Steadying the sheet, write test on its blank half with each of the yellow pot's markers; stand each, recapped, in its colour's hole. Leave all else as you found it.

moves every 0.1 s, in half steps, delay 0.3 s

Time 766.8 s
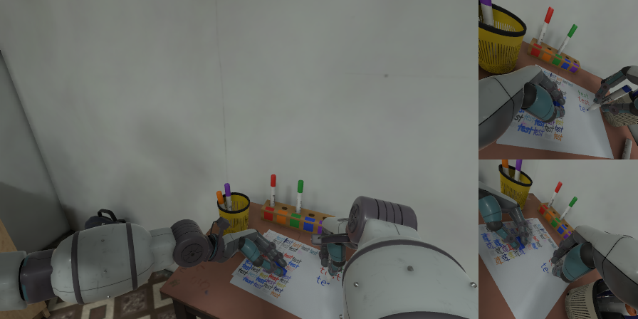C527 R553631364500600501505499600003t522545653i535568655m509568654e525566229 L521644373579553467475478406005t522457654i533435654m509429655e370591318

R489502504
R490502500
R494502495
R498502493
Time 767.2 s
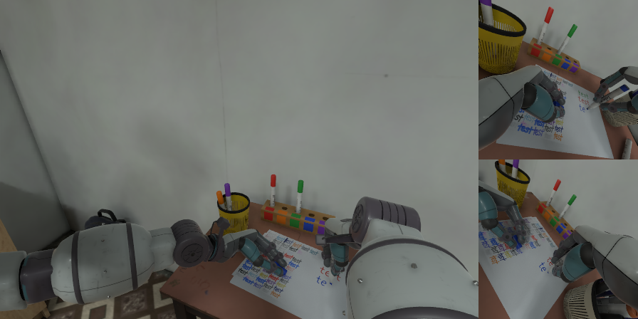C527 R554633365500600501505499600003t522545653i535568655m509568654e525566230 L521644373579553467475478406005t522457654i533435654m509429655e370591318

R503502490
R506502489
R506502489
R500502493
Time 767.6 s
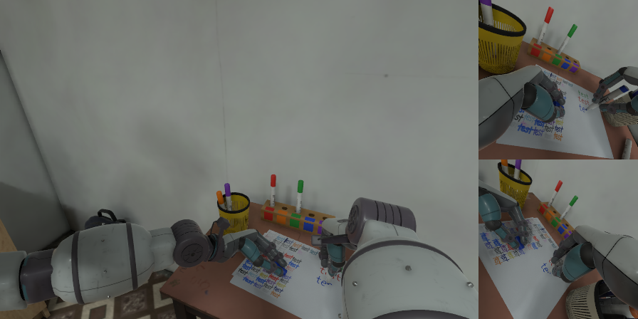C527 R552633364501600501505499600003t522545653i535568655m509568654e525567229 L521644373579553467475478406005t522457654i533435654m509429655e370591318

R494502495
R490502497
R490502503
R494500508
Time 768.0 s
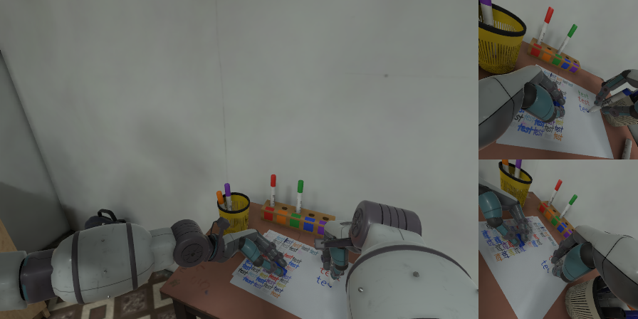C527 R553633362500600501505499600003t522545653i535568655m509568654e525566227 L521644373579553467475478406005t522457654i533435654m509429655e370591318

R497496508
R504492505
R524492508
R543498513
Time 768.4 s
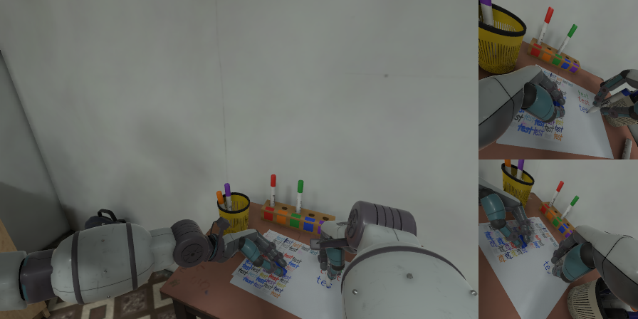C527 R551633363501600501505499600003t522545653i535568655m509568654e524567227 L521644373579553467475478406005t522457654i533435654m509429655e370591318

R534506511
R513510503
R496508492
R491502486
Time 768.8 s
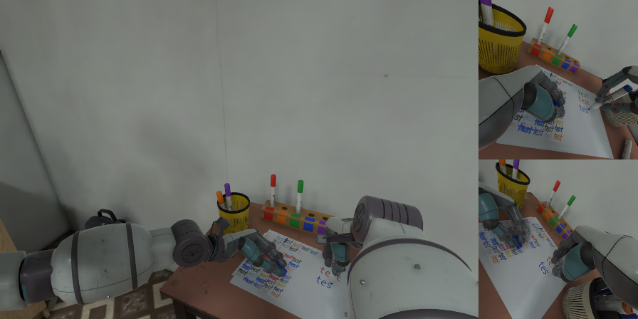C527 R556632364501600501505499600003t522545653i535568655m509568654e526565230 L521644373579553467475478406005t522457654i533435654m509429655e370591318

R489502482
R489502482
R494502485
R498502489
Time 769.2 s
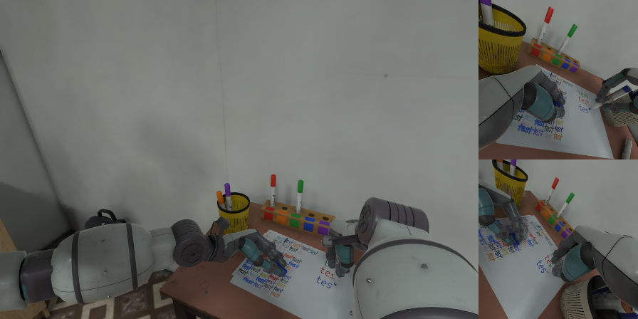C527 R556633363500600501505499600003t522545653i535568655m509568654e526565229 L521644373579553467475478406005t522457654i533435654m509429655e370591318

R504502495
R505500496
R506496499
R502492504
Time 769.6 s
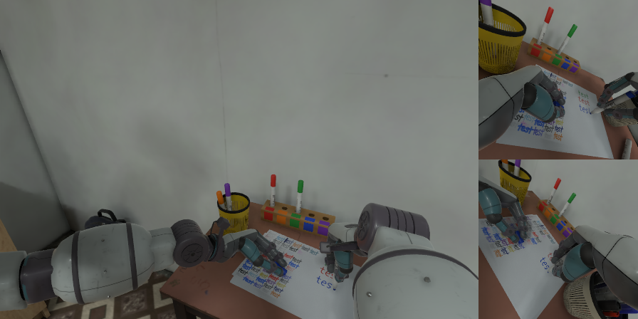C527 R555633360501600501505499600003t522545653i535568655m509568654e526565226 L521644373579553467475478406005t522457654i533435654m509429655e370591318

R498492519
R497498528
R499506522
R502510507
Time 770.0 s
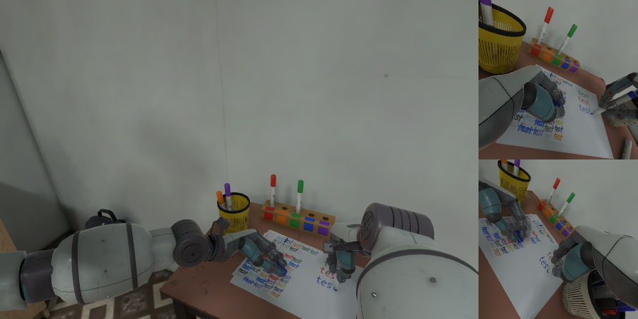C527 R556632360500600501505499600003t522545653i535568655m509568654e526565226 L521644373579553467475478406005t522457654i533435654m509429655e370591318

R509508494
R514502491
R513496493
R505492496
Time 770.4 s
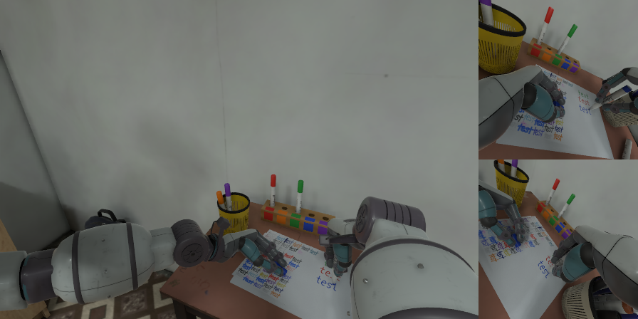C527 R556633364500600500505500600003t522545653i535568655m509568654e526566230 L521644374579552467475478406005t522457654i533435654m509429655e370591318

hold
R500498500
hold
hold
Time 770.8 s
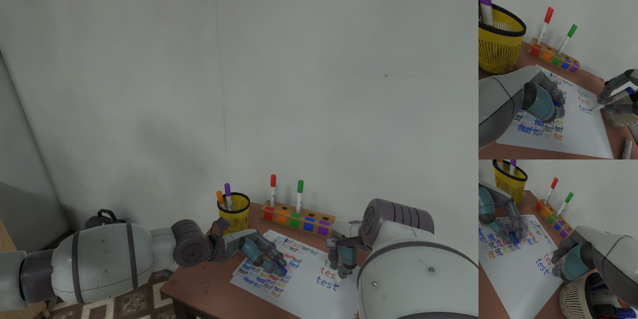C527 R558632363500600501505499600003t522545653i535568655m509568654e527565229 L521644373579553467475478406005t522457654i533435654m509429655e370591318

R500496500 L500502500t501484495i499506498m499508497
R500492500 L500500500t501482494i499507497m499509496
R500482500501502506500 L500496500
R500476500500504510500 L500492500t501485495i498506498m499508497
R502470501501510518500 L500488500t500488496i498504499m499507497
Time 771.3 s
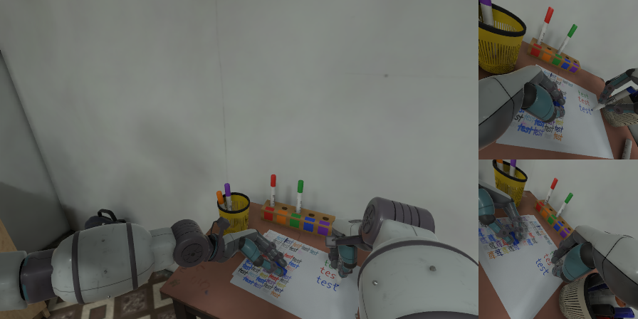C527 R558631362500600501505499600003t522545653i535568655m509568654e527565228 L521644373579553467475478406004t522457654i533435654m509429655e370591318

R502468501501514526500 L498488499497500500500
R503466500500516530500 L498482499496500499500
R502466501500516533500 L497472500494502495500
R502466501500518533500 L496466502491502496500
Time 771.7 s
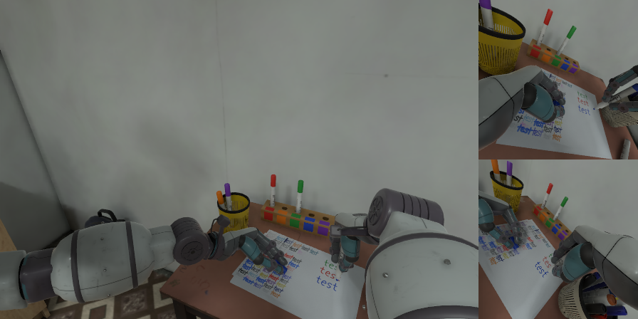C527 R558626363493600501509499600003t522545653i535568655m509568654e528564228 L521643374578553467475478406004t522456653i534435654m509428655e370591318

R500466500500518533500 L495462504489500494500t501487496m500508497
R501468498500518533500 L495460504488500493500
R501472496500518533500 L494460501488502493500t501486496i499506498
R498472496500518533500 L496460502489502494500
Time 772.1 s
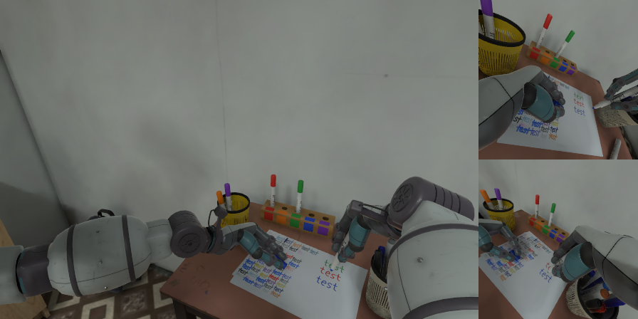C527 R557619363471596503521503598003t522545653i535568655m509568654e529563230 L521637373579549464474474407004t522456653i533434654m508428655e367590320

R498472496500516533500t504515495i497490496m499495498 L496460502489500494500e483494522
R496476495500516533500 L496460502488500493500e484494521
R496476495502518534500 L495458504488502493500
R494478495502518534500 L495460504488502493500
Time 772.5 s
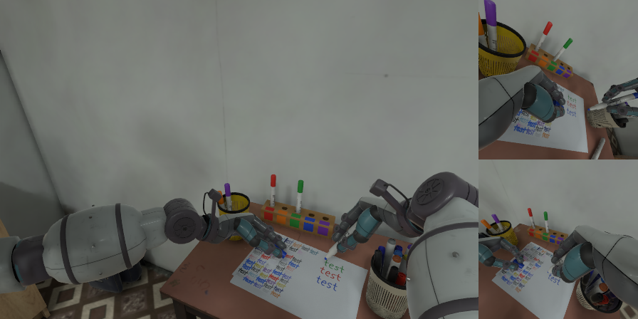C527 R556611362449586509532509594003t522545653i535568655m509568654e529563230 L520628374581543460473468409004t522456653i534435654m509428655e364590323

R494476495500518533500 L496460502489500492500
R492476494500516533500 L496460502488500493500
R490478493500516533500 L494460501488502493500
R488480493500518533500 L496460502488502493500
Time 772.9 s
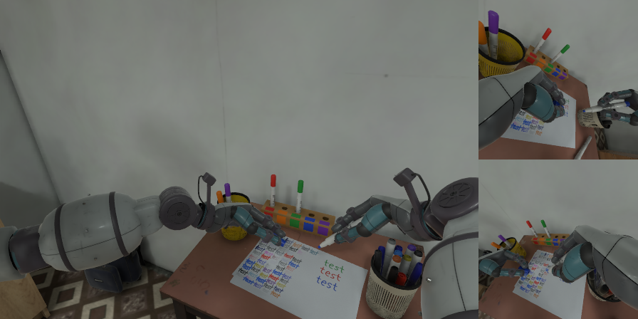C527 R554606362432571517541518590003t522545653i534569655m508568654e527565229 L519619374583535457471461413004t522456653i534435654m509428655e361589327

R488482493500518533500 L496460502488500493500
R488480493500518533500 L496458502488500493500
R486482492500516533500 L494460501488500493500
R482482491502516534500 L496460502489500494500
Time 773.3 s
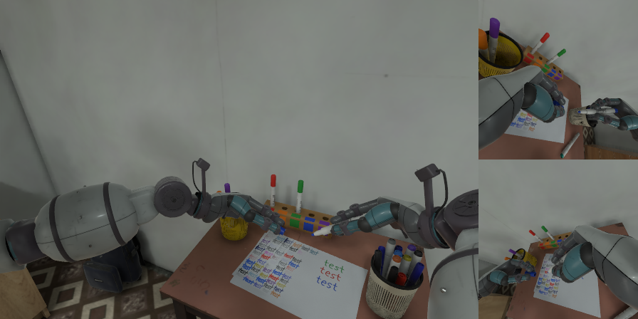C527 R552600361419553526546529584003t522545653i534569655m508567654e524567227 L518610374585527454468455416004t522456653i534435654m509428655e359588330

R479482491502518534500 L496460502489502494500
R478480493500518533500t502515495i497489495 L496460502489502492500e490494520
R479480491500518533500 L495462504489500492500
R479482491500516533500 L494462501488500493500
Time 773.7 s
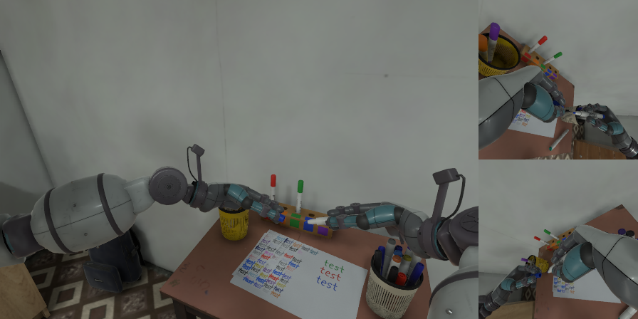C527 R548595360413532537548540578003t522545653i534569655m508567654e519570224 L517601375586519452467450420004t522456653i534435654m509428655e358588331

R480484493501514531500 L497464500489502494500
R485488496500512523500 L499472502491502496500
R488494499501508516500 L499482502495500496500
R496496499 L499492502
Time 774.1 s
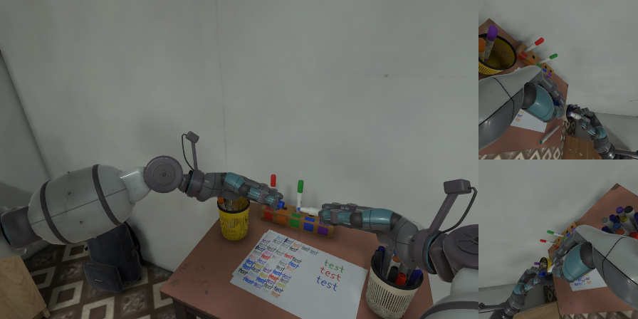C527 R544589358413511549547552571003t522545653i534569654m508568654e512574218 L516592375587510451463445425004t522456653i534435654m509428655e356587333

hold
L500500500
hold
R497500500
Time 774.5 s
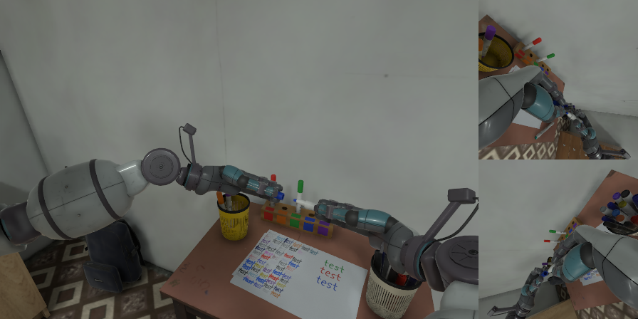C527 R542587358416500554545557569003t522545653i534569654m508568654e508576216 L516587375587506450462443427004t522456653i534435654m509428655e356586334

R486502509500502500500
R475504516500504500500
R472504517
R477500513
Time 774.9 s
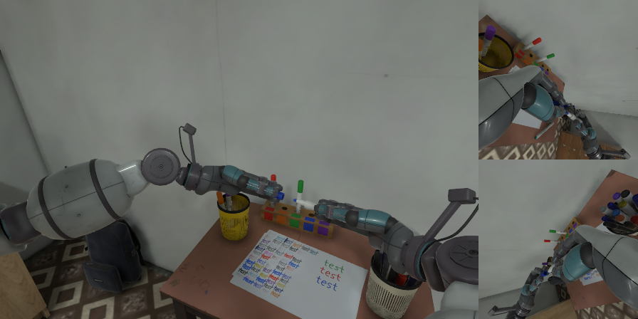C527 R541587358416501554545557569003t522545653i534569654m508568654e508576216 L516587375587506450462443427004t522456653i534435654m509428655e356586334

R483500512
R487500510
R486500509
R486500509
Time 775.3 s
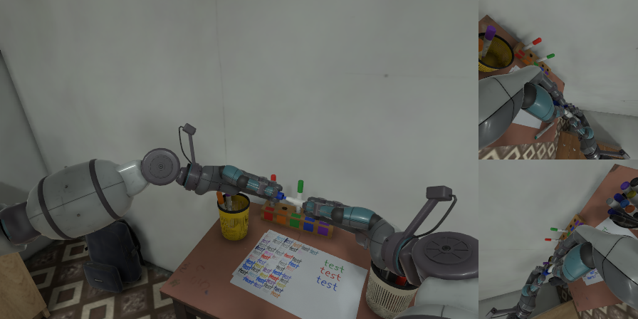C527 R536588361417501555546557568003t522545653i534569654m508568654e506578217 L516587375587506450462443427004t522456653i534435654m509428655e356586334

R491500506
hold
hold
hold
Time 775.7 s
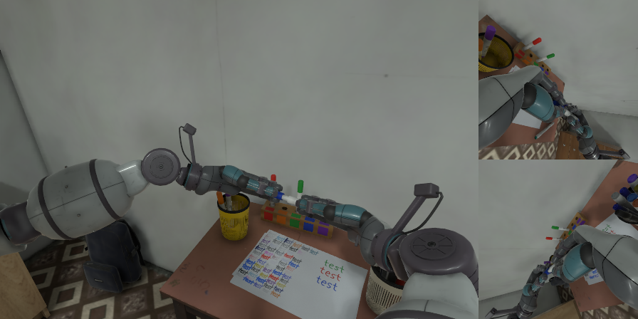C527 R533588363417500555546557568003t522545653i534569654m508568654e504578218 L516587375587506450462443427004t522456653i534435654m509428655e356586334

R500500500
R499500502t501516495 Lm500510496
R494500505i497488496 Lt502485495
R487500507
R486500509
R487500507
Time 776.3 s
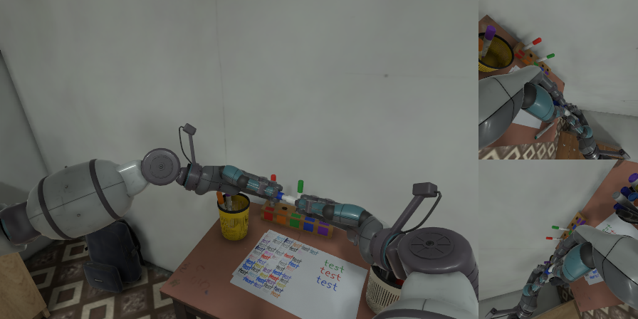C527 R533588364417500555546557568003t521545653i534569654m508568654e504578218 L516587375587506450462443427004t522456653i534435654m509428655e356586334

R490500507 Lt501487496m499509496
R490500507 Lt501486496
R487500507 Lt501484494i498507497m499510495
R486500509500500500500 Lt502482494m499511495
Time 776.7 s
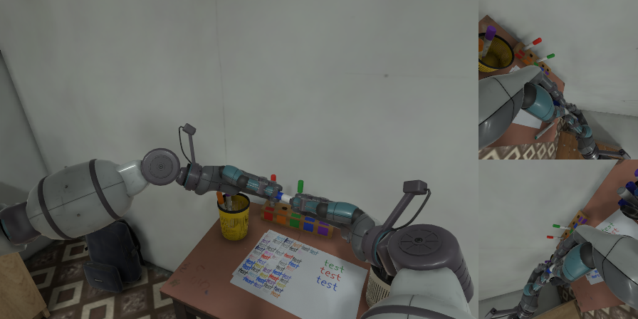C527 R530587365417501556546557568003t521545653i533569655m508568654e503579218 L516587375587506450462443427004t523456653i534435655m510428655e356586334

R487500507 Lt502481493i498507497
hold
hold
R498500499
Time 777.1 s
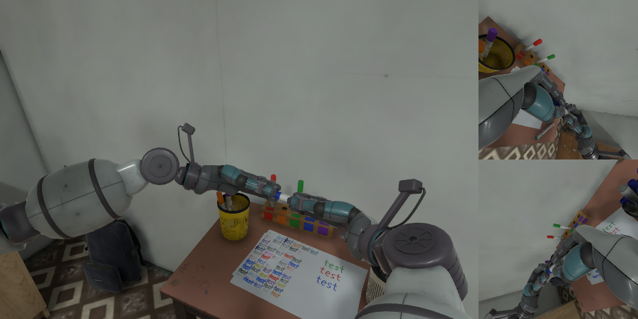C527 R529587366417501556546557568003t521545653i533569655m508568654e503579219 L515587376587506450462443427003t523456653i534435654m509429655e355586334

R504500495 Lt501483495m499510496
R510500493t501515495i498489496m501496498
R514500491
R510500493t501514496 Lt501484495i498506498m500509496
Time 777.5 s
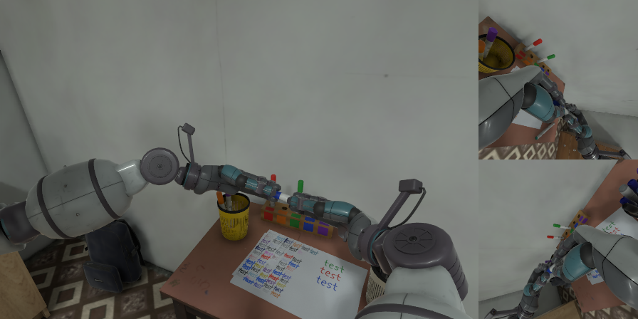C527 R530587366417501556546557568003t521545653i533569655m508568654e503579218 L515587376587506450462443427003t523455653i534435654m509429655e355586334

R508500496
hold
Rt501514495
R504500498t501510497i498492497m500497499
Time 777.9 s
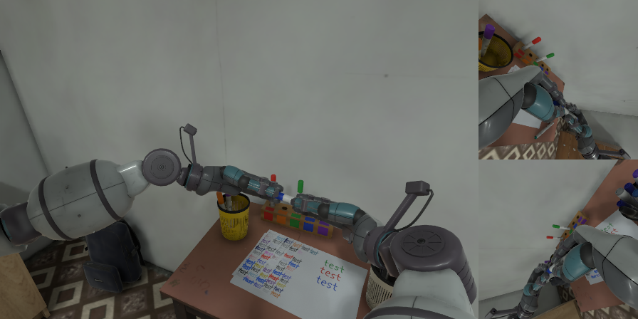C527 R531588365417500556546557568004t521545653i534569655m509568655e503579218 L517587375586506450462443427004t523456653i534435654m509429655e356587334

R500500500t500503499i499497499m500499500
R495500504t500499500i500501500m500501500
hold
Rt500499500i500501500m500501500
Rt500499500m500502500
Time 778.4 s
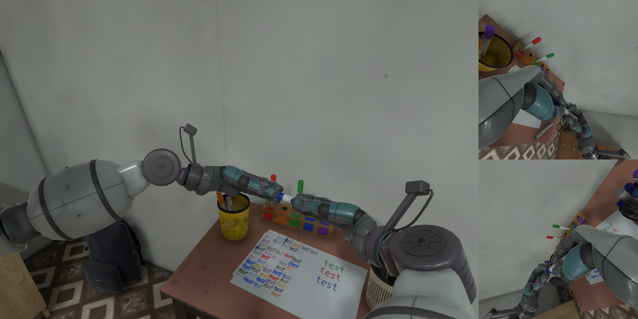C527 R531587365417501556546557568004t522544653i534570655m509568655e503579218 L516587375586506450462443427004t523456653i533435655m509429655e356587334

R501500498t500497500i499502500m500504500 L500500500
R516500489t500493500i500508500m500510500 L496500502
R534500478t500491500i500511499m500514500 L491500506
R558500464t500490500i500512499m500513500 L483500512
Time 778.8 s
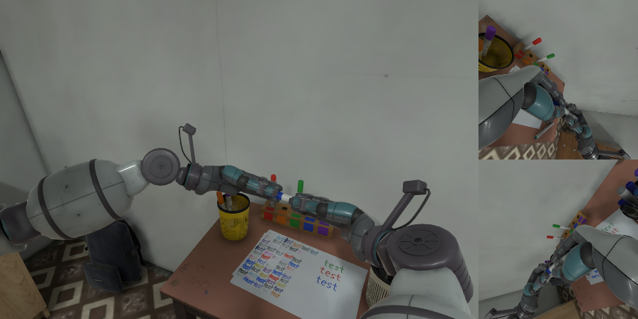C527 R531587365417501556546557568008t522542653i534572655m509569655e503579218 L516587375587506450462443427004t523456653i533435655m509429655e356586334

R574500453t500490500i500510500m500510500 L478500516
R582500449 L475500519502500501500
R579502452500498500500t500497500 L479498521505500504500
R565504461502496501500 L488494526511502508500
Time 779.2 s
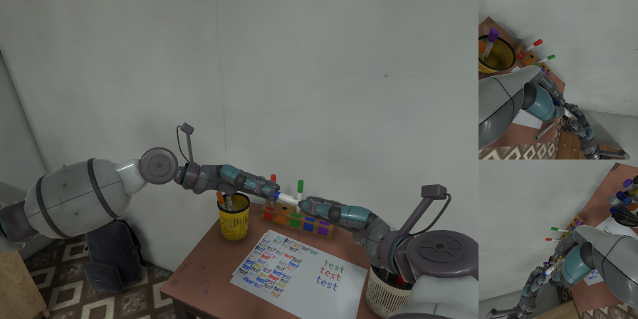C527 R537588361417501556546557568028t521534653i534582654m509583655e506577217 L514587377587506450462443427004t523456653i533435655m509429655e354586335

R548504474 L501490528517502513500
R525504487500498500500 L510488530524502518500
L514486531527502521500
L517486531529504522500t501485495i499505498
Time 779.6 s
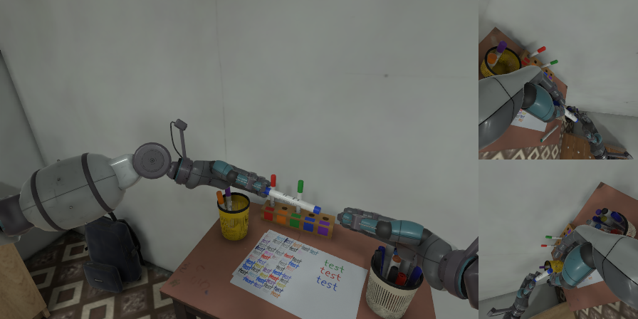C527 R553588351416500555545557569040t521528653i534588655m509588655e512574215 L510587381586511450463445425004t523456653i533435655m509429655e351584338

L518488529530504520500
R500500500 L519490527531502521500
L523490523529502522500t500487496m499508496
L525490519529502522500t500489497i499504499
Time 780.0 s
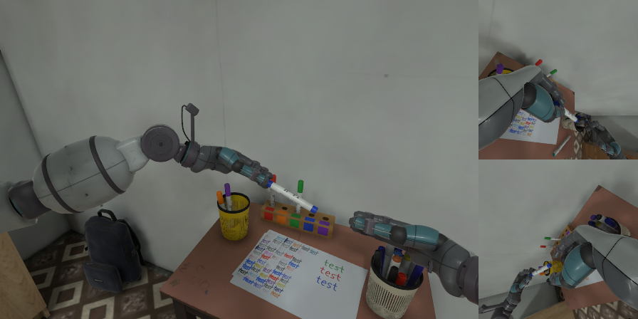C527 R557588349416500554544557569040t521528653i534588655m509588655e514573216 L512585388582532452469455416004t523456653i534435655m509429655e356582346

L525492519529502522500t500487496i499504498e541484536
L526494515529502522500t500489496m500507497e542484534
L527496513530502520500e543484530
L529498512530502520500t500488496
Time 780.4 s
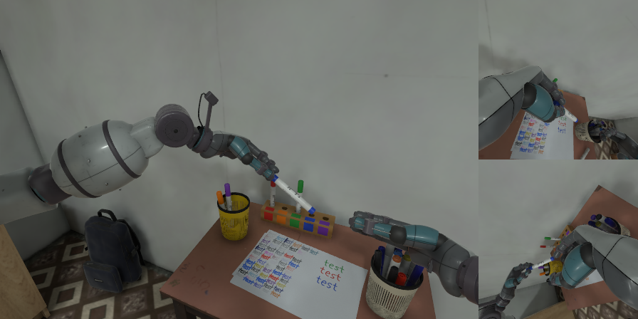C527 R557588349416500554544557569040t521528653i534588655m509588655e514573215 L517584393574554460473470409004t523456653i534435655m509429655e364580353

L530502510530502523500t500489497i499503499
L532504507530502523500t500488496i499504499
L534506505530502520500t500488497
L534508505530502520500t500487496m500508497
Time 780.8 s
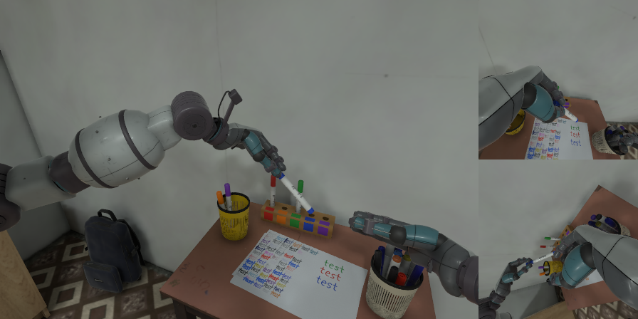C527 R557588349416500554544557569040t521528653i534588655m509588655e514573215 L522584397564572472475486404004t523456653i534435654m509429655e373576360

L534510505529502522500t500488497m500507497
L535514504529502522500t500487496m499508496e549482515
L536518502530502520500t500488497m499508497
L534522501530502520500t500489497m499507497
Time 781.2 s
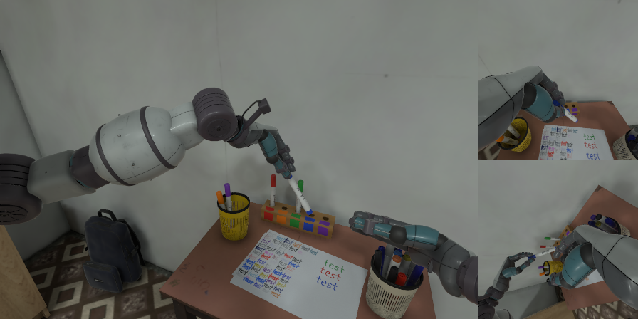C527 R557588349416500554544557569040t521528653i534588655m509588655e514573215 L528587399551585489474503404004t523456653i534435654m509429655e383573363

L536522499529502522500
L540524503529504522500m500507497
L542530507530504520500t500488496m500508496
L546536512528502519500t500486495i498505498e558478499
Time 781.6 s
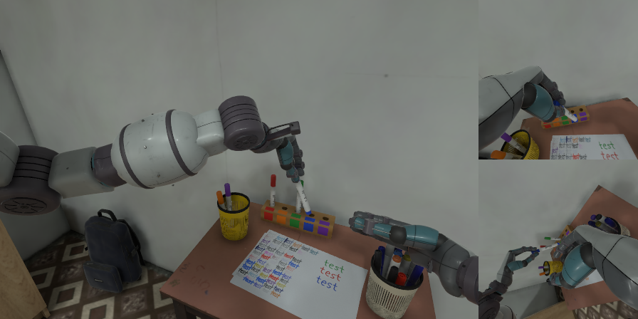C527 R557588349416500554544557569040t521528653i534588655m509588655e514573215 L535591401536593507471519406004t523456654i534435654m509428655e394570365

L546538515527502518500t500485495m500509496
L536528515520502513500
L522522507513500510500
L510510503
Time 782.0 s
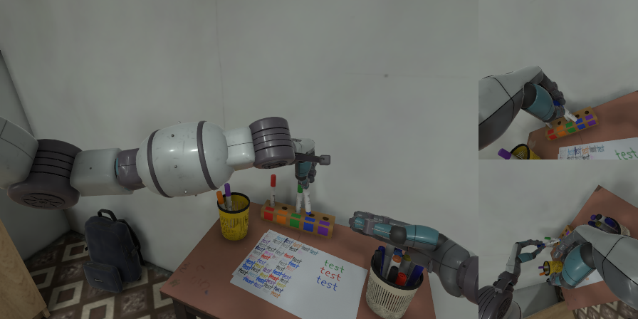C527 R557588349416500554544557569040t521528653i534588655m509588655e514573215 L543597403522594526464532412004t523456653i534435654m509428655e406566365

Lt500487496
Lt499490497i499504499m499507497
R500500500
hold
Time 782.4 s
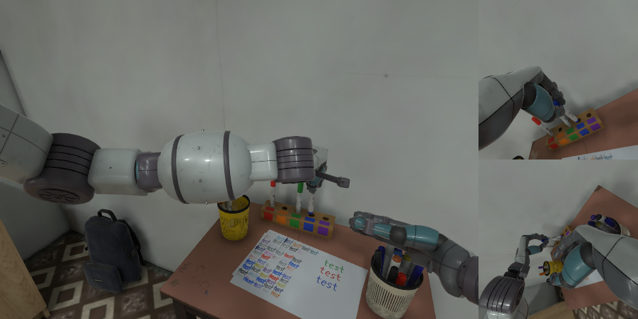C527 R557588349416500554544557569040t521528653i534588655m509588655e514573215 L549602406514592536461539416004t523455653i534434654m509428655e414564363

hold
L504504505498502499500
L504508511
L505510514498502499500
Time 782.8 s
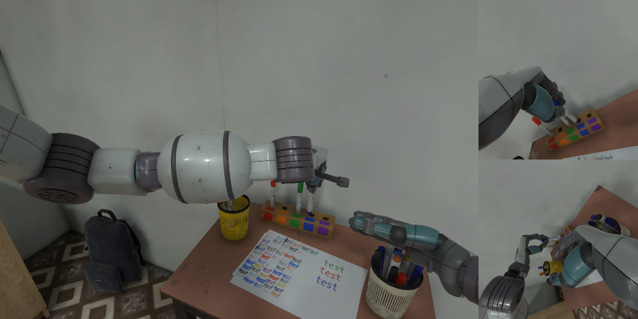C527 R557588349416500554544557569040t521528653i534588655m509588655e514573215 L549602406515592536461539416004t523456653i534434655m509428655e414564363

L505512514497502498500
L503514510
L500516503
L500512497
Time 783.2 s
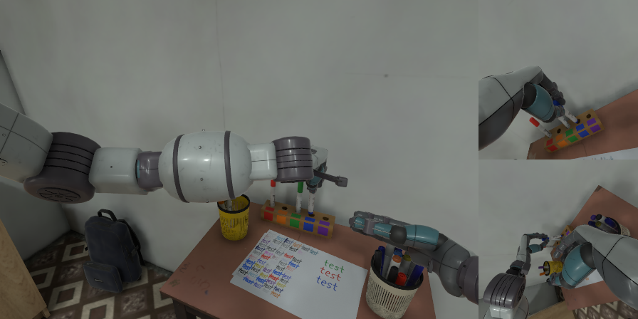C527 R557588349416500554544557569040t521528653i534588655m509588655e514573215 L550604408516593534460538416004t523456653i534435655m509428655e414563364

L498506496
L500502500497500500500
L502502507492500504500
L510502520484500508500
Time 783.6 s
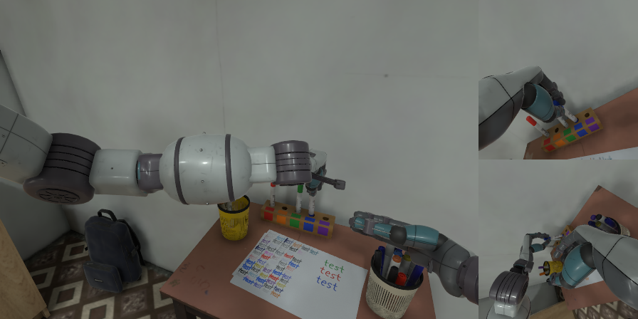C527 R557588349416500554544557569040t521528653i534588655m509588655e514573215 L550606409517593534460537416004t523456653i534435655m509428655e414564363

L514502528480500510500t500489496i499504498
L511500521485500506500e522478514
L505500506t500487496m500508497
Lt500488497
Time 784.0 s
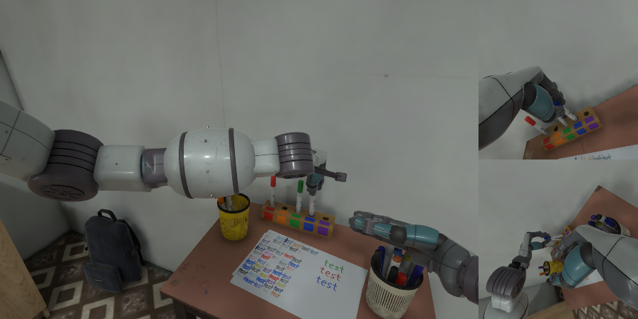C527 R557588349416500554544557569040t521528653i534588655m509588655e514573215 L551607411513596526459529414004t523456653i534435655m509428655e416562364

Lt500489497i499503499m500507497
hold
hold
hold
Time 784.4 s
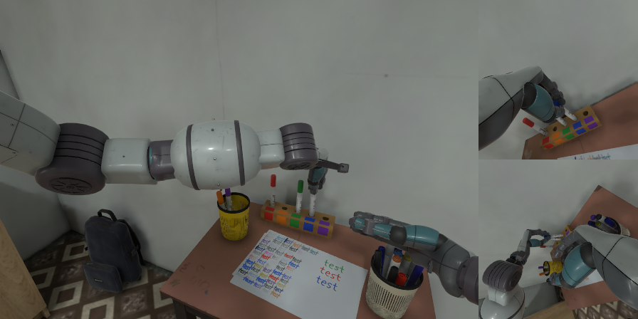C527 R557588349416500554544557569040t521528653i534588655m509588655e514573215 L552607412511597522459525412004t523456653i534435654m509428655e419560366

L508506516490500507500
L514510531479500511500
L516514532480500510500i499504499
L511526521485500506500t500487496i499505498m499508496
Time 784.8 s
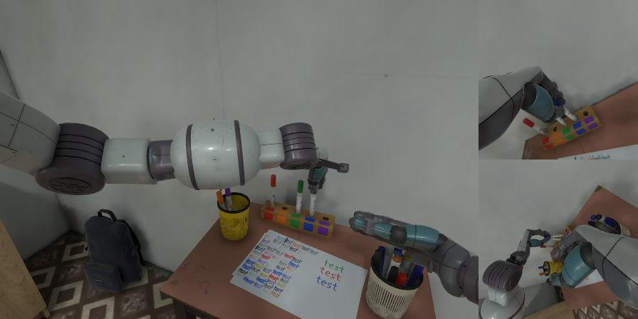C527 R557588349416500554544557569040t521528653i534588655m509588655e514573215 L552608413511597521458524412004t523456653i534434654m509428655e419560366

L505528514489500504500t500486495m499509496
L503522510t500485495i498505498
hold
L500504500500500500500t500490497i499503499m500507497
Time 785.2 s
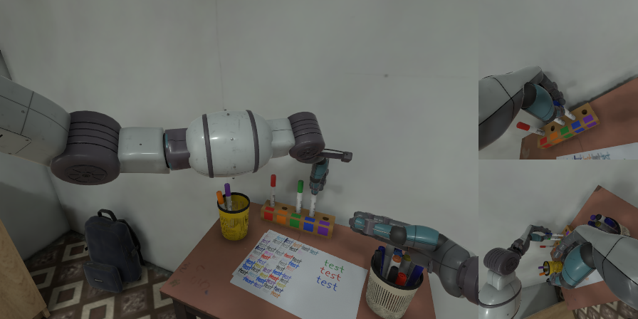C527 R557589349416500554544557569040t521528653i534588655m509588655e514573215 L554612418504600508458509410004t523456653i534435654m509428655e426554367

Lt500488497i499504499m500508497
Lt500489497m500507497
Lt500491498i499503499m500506498
Lt500497499i500501499m500502499
Lt500500499i500499500m499500500
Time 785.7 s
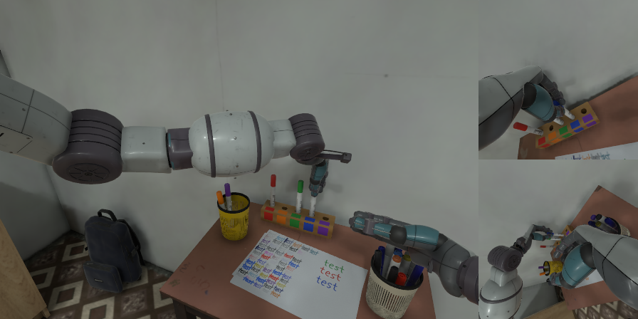C527 R557588349416500554544557569040t521528653i534588655m509588655e514573215 L554614419504600506457507410004t523456653i534435655m509428655e428553366

Lt500501500m500499500
Lt500501500i500499500
Lt500501500i500499500m500499500
Lt500503500i500496500m500497500
Lt500507499i500491499m500493499
Lt499509500i499484500m501489499
Lt499508500i500486500
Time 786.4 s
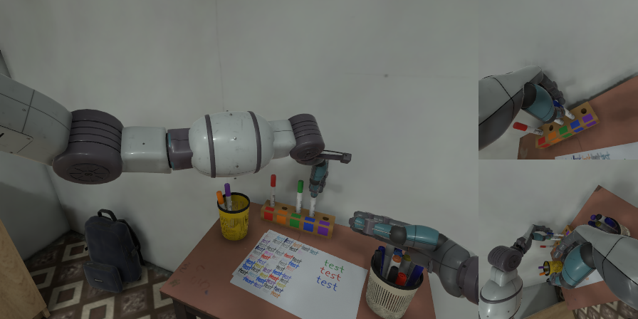C527 R557588349416500554544557569040t521528653i534588655m509588655e514573215 L554614419504600506457507410008t523458653i534433655m508426655e428553366

Lt499504500i500492501m500496500
hold
Lm500501500
hold
